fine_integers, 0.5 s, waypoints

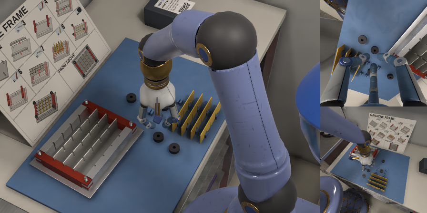R 394 -165 900, -3 1 -100, 100 -1 -3, 21, tips 0 -18 147, 16 9 147, -16 9 146. Base. Camera 6 505 1912, 31 -55 -78, -88 -48 -2
39419,-16523,90021,-22138,-21876,143,2081,0,-1821,14678,1574,935,14660,-1614,945,14633,0,0,0

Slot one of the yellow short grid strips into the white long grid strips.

29429,-25738,88793,-22014,-22292,-6,2068,0,-1809,14603,1560,936,14656,-1621,958,14629,1,-1,-3
